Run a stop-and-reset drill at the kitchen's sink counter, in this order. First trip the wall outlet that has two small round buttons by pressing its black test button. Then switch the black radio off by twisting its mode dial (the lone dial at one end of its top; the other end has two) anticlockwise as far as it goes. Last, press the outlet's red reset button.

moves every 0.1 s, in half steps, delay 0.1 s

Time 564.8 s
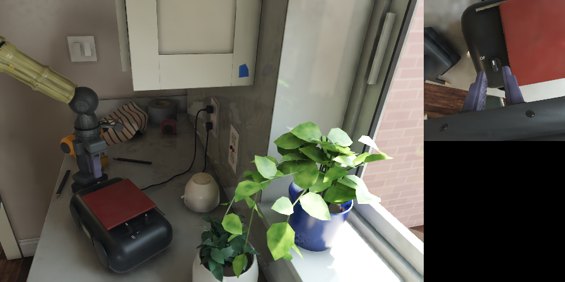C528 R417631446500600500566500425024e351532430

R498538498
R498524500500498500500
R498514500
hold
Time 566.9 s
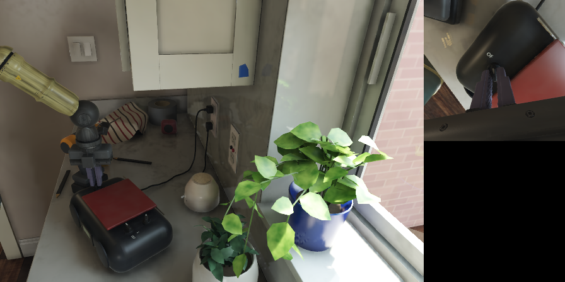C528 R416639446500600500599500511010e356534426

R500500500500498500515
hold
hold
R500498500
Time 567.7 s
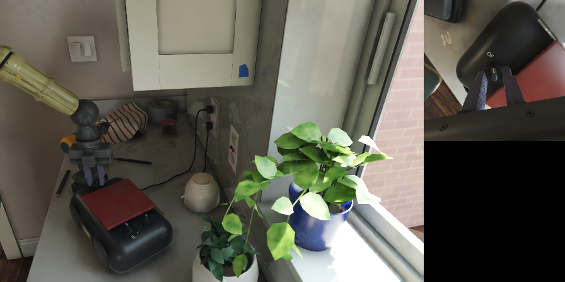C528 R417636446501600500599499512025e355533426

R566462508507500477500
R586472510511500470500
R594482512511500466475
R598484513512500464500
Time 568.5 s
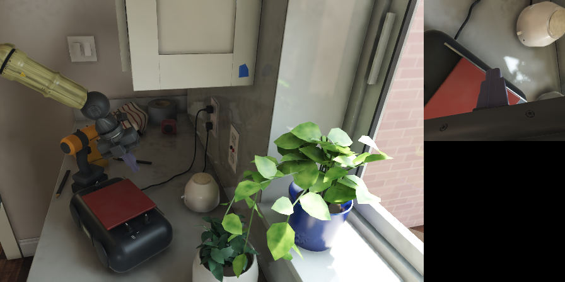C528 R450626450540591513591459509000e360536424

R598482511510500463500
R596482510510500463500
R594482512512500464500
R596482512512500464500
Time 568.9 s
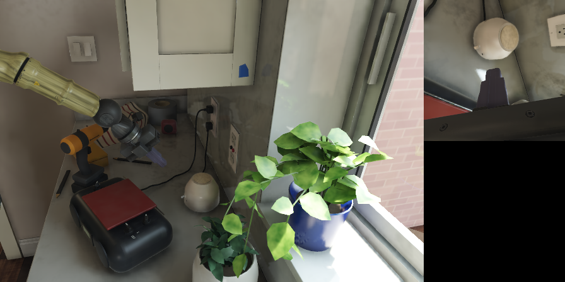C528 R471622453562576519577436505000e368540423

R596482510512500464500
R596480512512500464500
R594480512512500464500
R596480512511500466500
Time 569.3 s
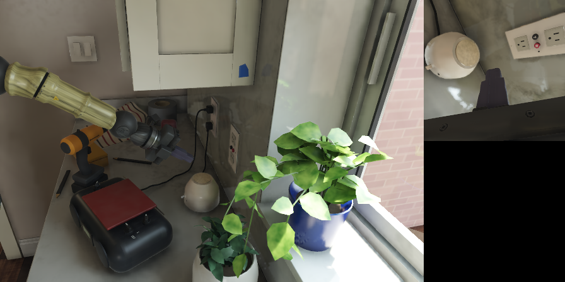C528 R491618455579555525557418499000e378549421

R598482513511500470500
R585490514507500479500
R568496515504500489500
R548498512
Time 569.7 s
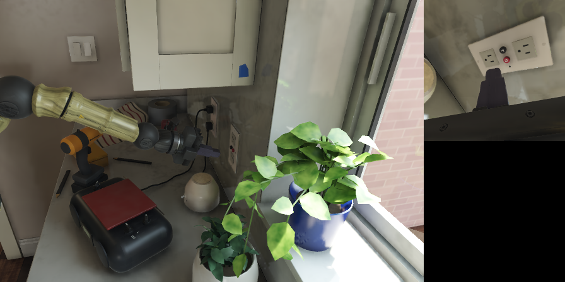C528 R511614458589536528539408493000e390562420

R535500508
R525500505
R517500506
R509500504
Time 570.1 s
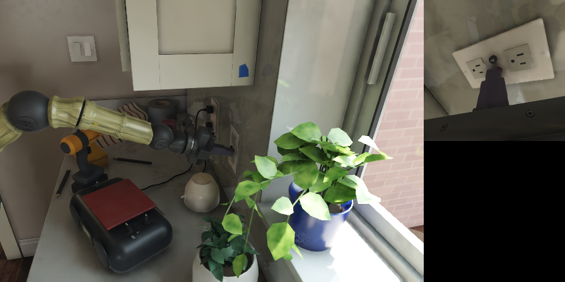C528 R520614460590534529538408492000e396569421

R509500504
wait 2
R496500499
R480498496
R453494488
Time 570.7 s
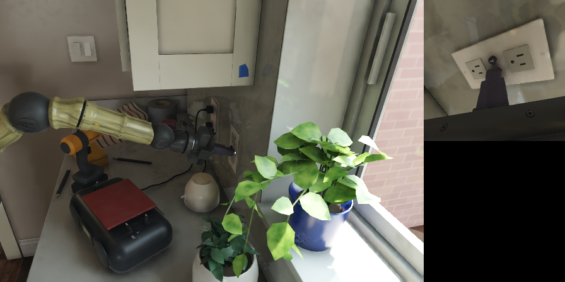C528 R520614460590534529538408492000e396569421

R428490481500500500540
R416480474500500500540e444430474
R416474472500500500540e439432471
R422474473500500500540e442440475
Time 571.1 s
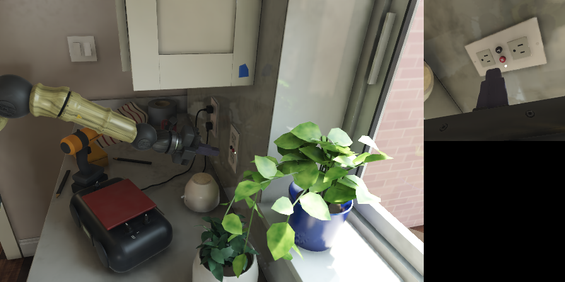C528 R506612456590533529537407492000e387557418

R431478477500500500540e447450480
R450484483500500500540e460466485
R470490489500500502540e475480491
R486496497500500502540e489490496
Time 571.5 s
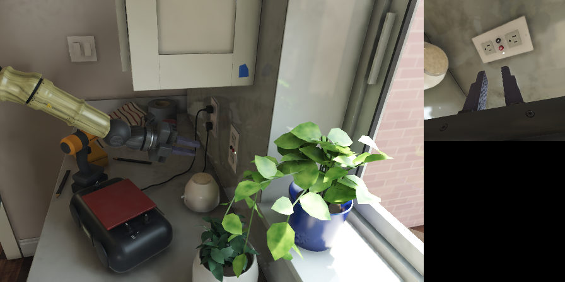C528 R492607451590533528537407492034e376547414

R496498499500500500540
R500500500500500500538
R500500500
hold
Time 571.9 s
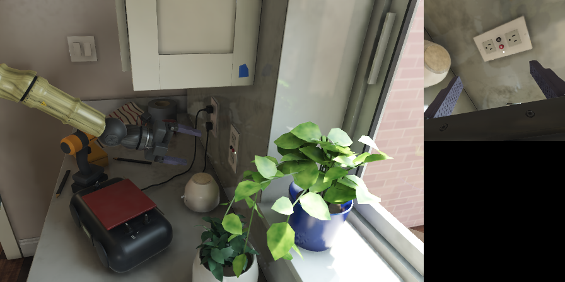C528 R490607450590534528537408492110e374545413

hold
hold
hold
hold
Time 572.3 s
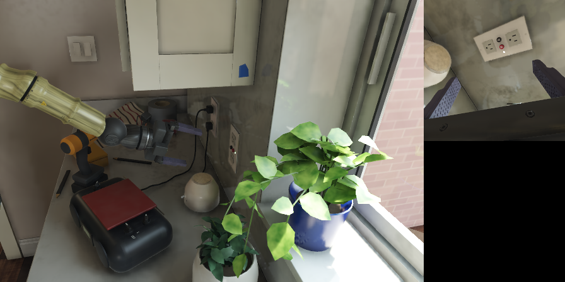C528 R490607450590534528537408492110e374545413

hold
hold
hold
hold
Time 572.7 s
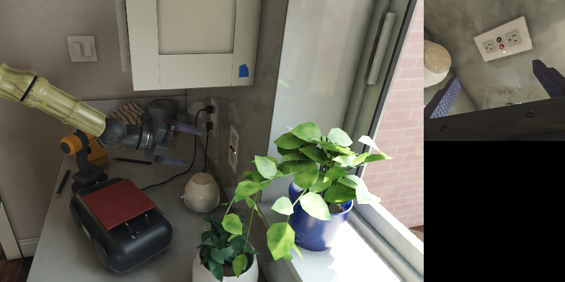C528 R490607451590534528537408492110e374545413

done
